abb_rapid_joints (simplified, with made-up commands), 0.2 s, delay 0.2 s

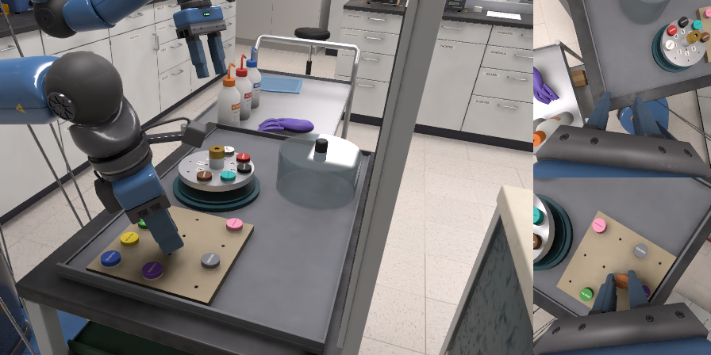R joints 21 -3 106 14 -89 134, 458 -302 54, 30 15 -94, 44 -90 0, 23. L joints -6 -3 124 11 -104 152, 449 133 158, 27 -22 -94, -62 -78 0, 40. Torso joints 833. Base. Camera 591 -760 417, -1 87 -50, 100 5 6
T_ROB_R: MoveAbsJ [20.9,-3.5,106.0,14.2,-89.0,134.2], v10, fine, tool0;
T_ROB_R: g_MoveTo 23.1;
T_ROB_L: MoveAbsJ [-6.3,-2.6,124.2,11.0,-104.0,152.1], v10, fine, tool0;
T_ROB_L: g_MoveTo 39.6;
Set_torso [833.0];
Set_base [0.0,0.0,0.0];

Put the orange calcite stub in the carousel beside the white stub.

T_ROB_R: MoveAbsJ [14.6,-8.9,120.2,13.2,-96.6,140.1], v300, fine, tool0;
T_ROB_R: g_MoveTo 17.1;
Set_base [0.0,-0.1,0.0];
